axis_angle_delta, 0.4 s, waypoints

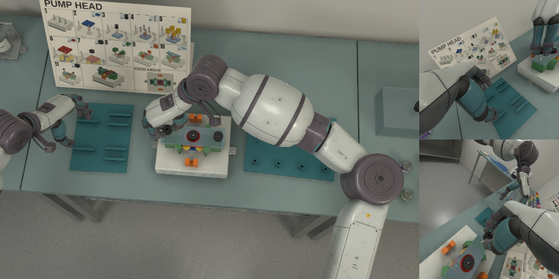R 695 162 172, -1 -1 -100, -28 96 0, 16, tips 22 39 153, 35 76 154, 9 75 154. L 680 411 155, -6 -20 -98, -97 24 1, 66, tips 21 -14 154, 34 -101 155, 9 -101 155. Base. Camera 250 21 1437, 32 2 -95, 8 -100 1

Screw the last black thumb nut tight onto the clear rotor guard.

right position: -0.1 0.0 -0.5; rotation: 0.95 -0.28 -0.11 0.3; gripper: 0.1; thumb: 0.2 1.5 -0.5; index: -0.2 -0.8 -0.3; middle: -0.1 -0.7 -0.3
left position: 0.0 0.0 0.0; gripper: 6.6; thumb: 0.0 0.0 0.0; index: 0.0 0.0 0.0; middle: 0.0 0.0 0.0
base: 0.0 0.0 0.0
